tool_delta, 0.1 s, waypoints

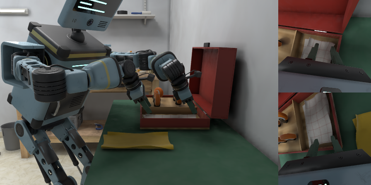R 40 263 986, 48 83 27, 1 31 -95, 41. L 236 265 989, 49 83 28, 1 31 -95, 40. Base. Camera 1150, 0 19 98, 100 0 0

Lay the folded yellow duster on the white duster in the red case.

R494535453487484480511 L495510464488484479513 B500501500
